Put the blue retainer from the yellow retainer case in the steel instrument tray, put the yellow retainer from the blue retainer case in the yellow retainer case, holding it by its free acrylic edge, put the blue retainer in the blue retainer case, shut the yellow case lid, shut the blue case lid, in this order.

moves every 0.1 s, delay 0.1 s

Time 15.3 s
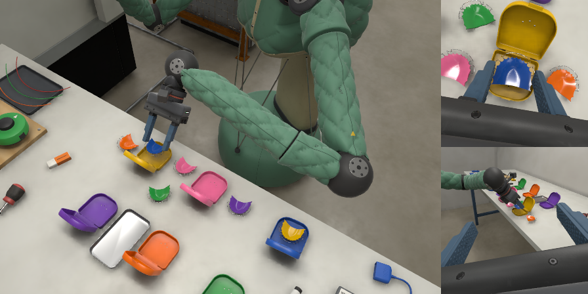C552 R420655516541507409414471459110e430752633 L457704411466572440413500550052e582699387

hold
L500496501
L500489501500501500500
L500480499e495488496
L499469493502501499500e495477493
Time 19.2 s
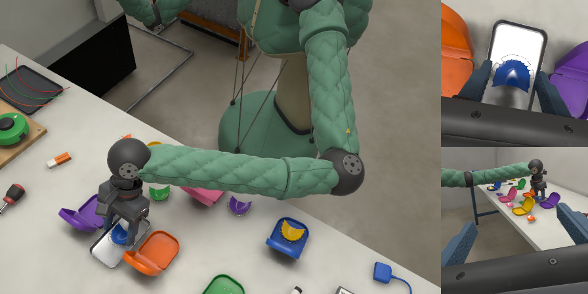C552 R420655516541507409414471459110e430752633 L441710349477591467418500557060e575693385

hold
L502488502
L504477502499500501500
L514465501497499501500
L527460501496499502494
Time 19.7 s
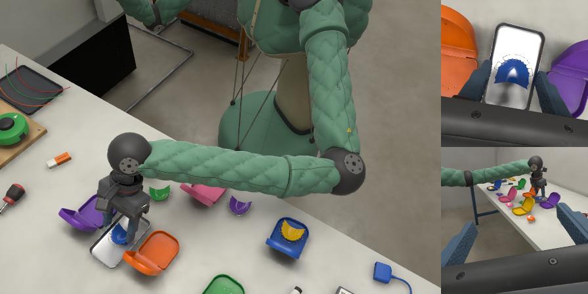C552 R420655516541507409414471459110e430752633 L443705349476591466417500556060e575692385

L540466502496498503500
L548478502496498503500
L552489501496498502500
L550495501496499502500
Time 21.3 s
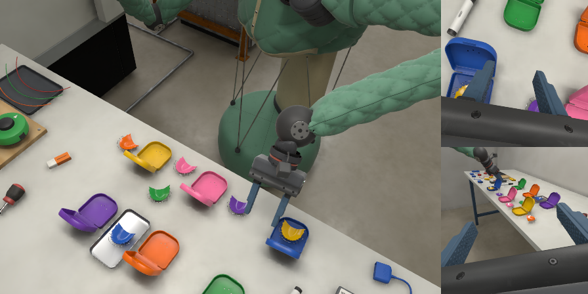C552 R420654517541507409414471459110e430752633 L526693351468575442412500548054e656612418

L542514502497499501500
L531521502498499501500
L521525501
L510521501499499500500
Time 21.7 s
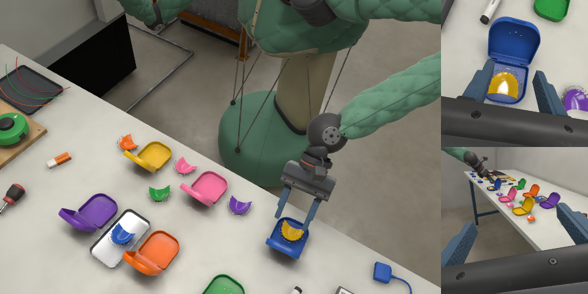C552 R420654517541507409414471459110e430752633 L542700351467572439412500547054e665608429

L504514501
L501506502
hold
hold
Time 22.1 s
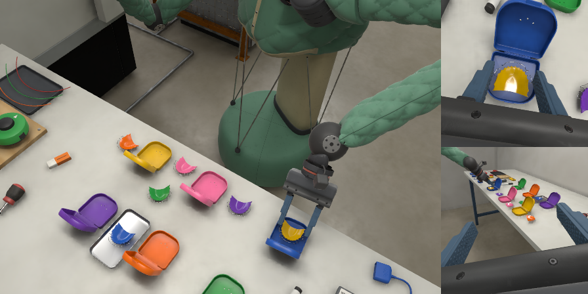C552 R420655516541507409414471459110e430752633 L543706351468572438411500547054e666611429

hold
L499503501
L498507501
L499507502
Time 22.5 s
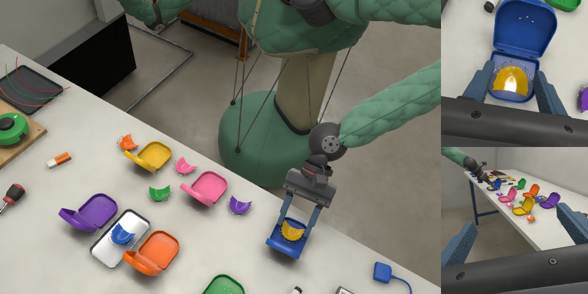C552 R420654517541507409414471459110e430752633 L543707351468572438412500547054e666611428

L500504502
hold
L501498501
hold
hold
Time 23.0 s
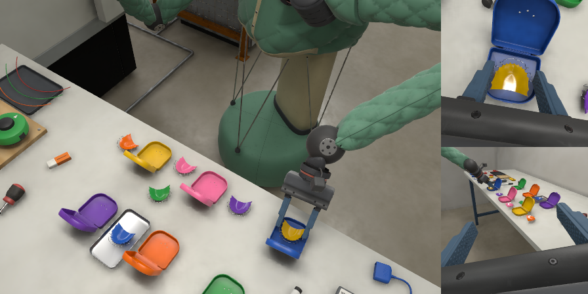C552 R420654516541507409414471459110e430752633 L543709351468572438412500547054e666613427

L501499501
L501500501
L502501502
L502502504
L502501505
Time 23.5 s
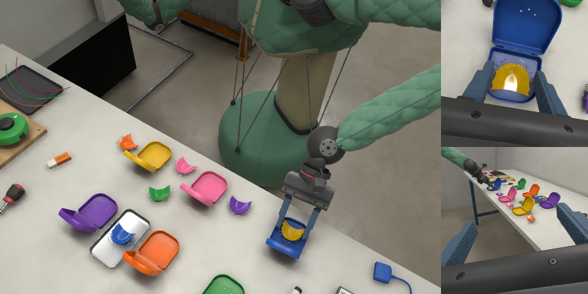C552 R420655516541507409414471459110e430752633 L543710351468572438411500547054e666613427

L502501504
L502500503
hold
hold
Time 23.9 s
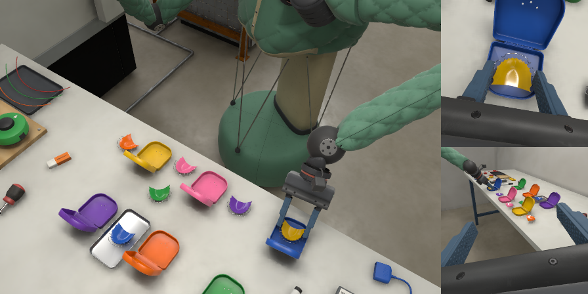C552 R420654516541507409414471459110e430752633 L543711353468572438411500547054e666614427

L501498501500500500493
hold
hold
L500498501
hold
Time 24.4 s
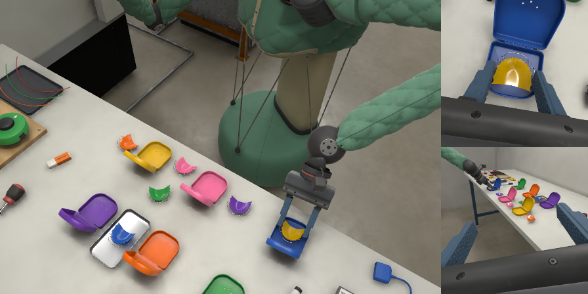C552 R420654516541507409414471459110e430752633 L543711353468572439411500547052e666614427

L500496501
L501493501
L501488501
L500485500
L499484500
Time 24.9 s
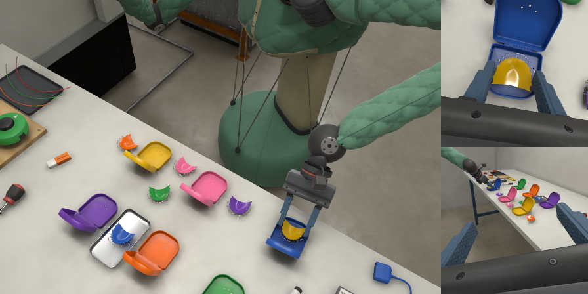C552 R420655516541507409414471459110e430752633 L544709353468572438412500547052e667612428

L499486499
L500491500
hold
hold
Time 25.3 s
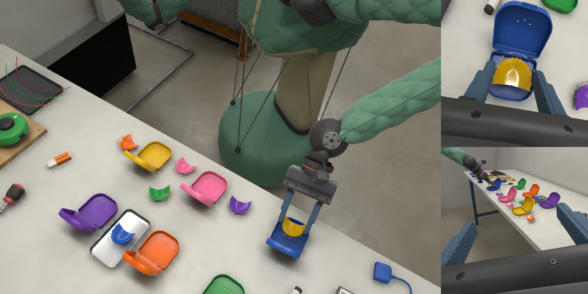C552 R420655516541507409414471459110e430752633 L543704352468572439411500547052e667610429

hold
hold
L496490504500501500500
L490482508501501499500
L477481517503501498500e486494489
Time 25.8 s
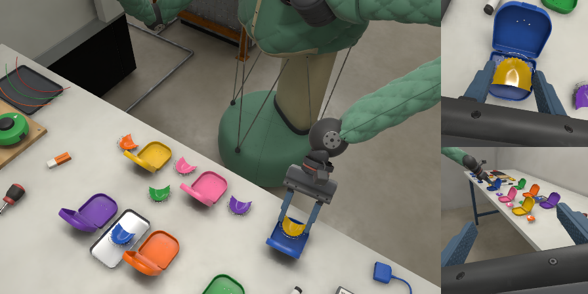C552 R420655516541507409414471459110e430752633 L542703353468572439412500547052e667610430

L463485526504502498500e479501479
L455491531505502497500
L454495532505502497500
L455498531504502498500
